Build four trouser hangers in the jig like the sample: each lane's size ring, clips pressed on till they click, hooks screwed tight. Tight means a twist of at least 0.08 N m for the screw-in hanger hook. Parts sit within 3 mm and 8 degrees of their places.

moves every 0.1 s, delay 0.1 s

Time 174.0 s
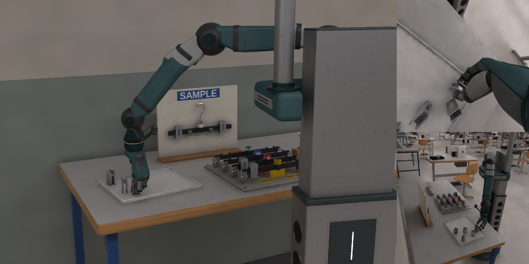C513 R449636634473580554536560429019t515527625i521561625m504562625e512516614

Rt502520494i499488496m500494498
R500498500m501493498
R500491500i500487495m501493497
R500482500i500486495
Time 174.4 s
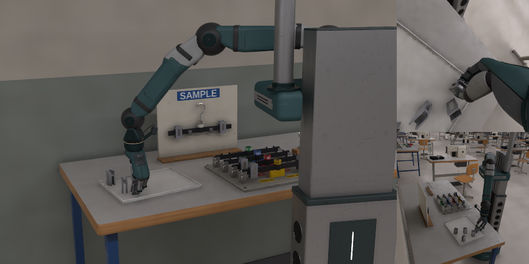C513 R449636634473580554536560429015t515531624i521561625m504562625e512514614

R500473500
R502466501
R510461505500504501500
R520462510500510502500
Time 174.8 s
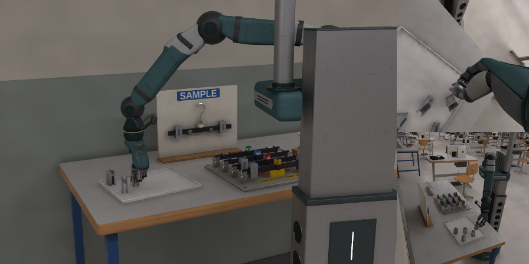C513 R450623634473580554535560429015t515531624i522561625m504562625e515500614

R533475516500517503500
R542489522500523505500
R546497524500525505500
R548500524500526505500
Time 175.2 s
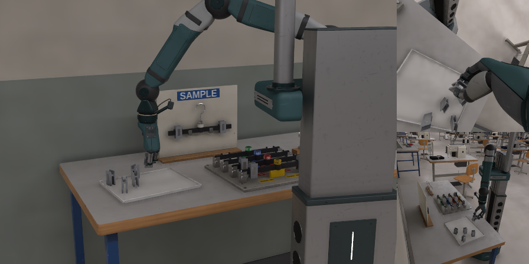C513 R465614642484578561510562422015t515531624i522561625m504562625e521484620

R548500524500527505500
R547499525499527505500
R547499526499527506500
R547500526499528506500
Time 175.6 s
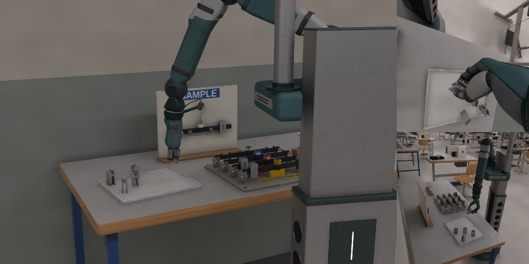C513 R487614652503578563474561425015t515531624i522561625m504562625e529476628

R548500526499529506500
R548500526499530506500
R548499527499531507500
R548499527499531507500
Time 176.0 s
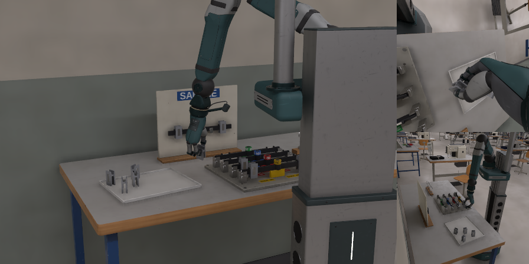C513 R508614662522580556438556445015t515531624i522561625m504562625e538471638

R549499528499531507500
R549500528500532507500
R549500529500533508500
R550499529500534508500
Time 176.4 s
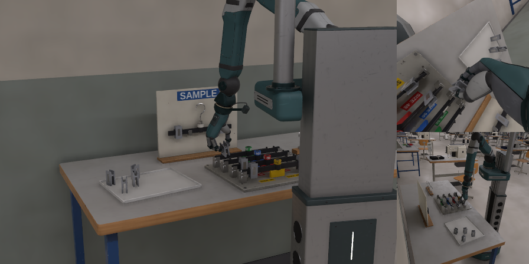C513 R530614673537583541414547481015t515531624i522561625m504562625e549469649

R551499529500534508500
R551499529501534508500
R552499529501534508500
R553499529502535509500
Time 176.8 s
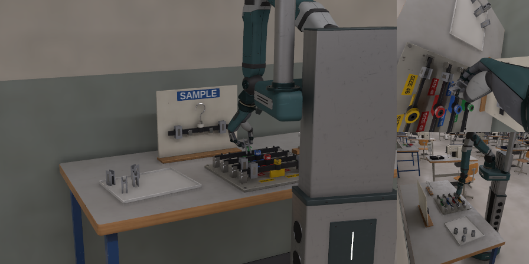C513 R551614683542589520411536529015t515531624i522561625m504562625e563468659

R553500529502535509500
R554500529502534509500
R554500528503533509500
R553501527504532509500
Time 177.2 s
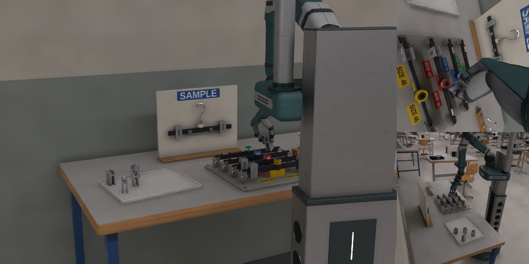C513 R573614694535594502434523572015t515531624i522561625m504562625e581469667

R544509522504525507500
R531516515503517505500
R517513508501509502500
hold
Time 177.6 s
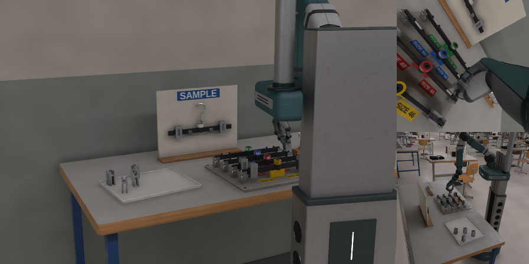C513 R588618701525597496460514591015t515531624i522561625m504562625e591475672

hold
hold
hold
hold
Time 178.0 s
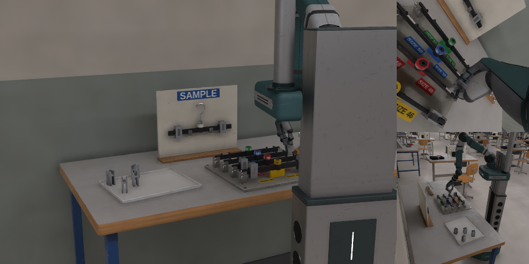C513 R589619702525597496461514591015t515531624i522561625m504562625e591475672

hold
R504501500498503501500
R508504500495505501500
R506511500496504501500
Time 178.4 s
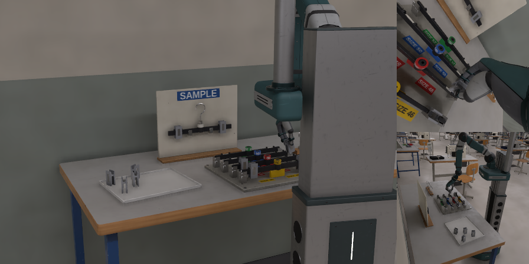C513 R590620701524597491464517592015t515531624i522561625m504562625e592475672

R502517500
R500520500
R500520501
R500515500
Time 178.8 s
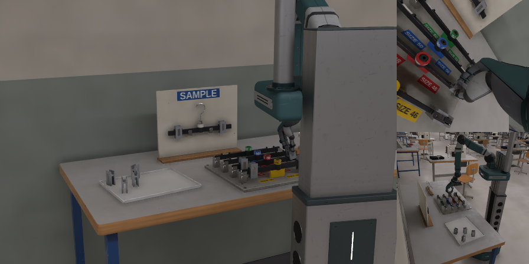C513 R591628701523597490465518592015t515531624i522561625m504562625e592483677

R500510500t503517494
R498505499500499500500
R497502499
R498500499
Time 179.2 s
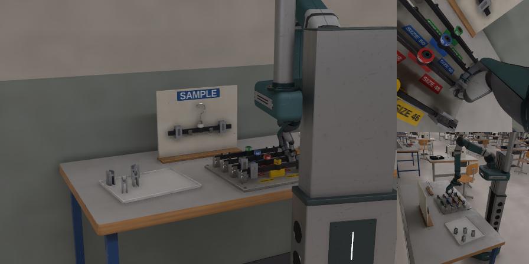C513 R590631701523597490465518592015t516531624i522561625m504562625e592486678

hold
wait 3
Rt501512497i499491497m500495498
Rt500504499i500497499m500499499
Rt500499500i500501500m500501500
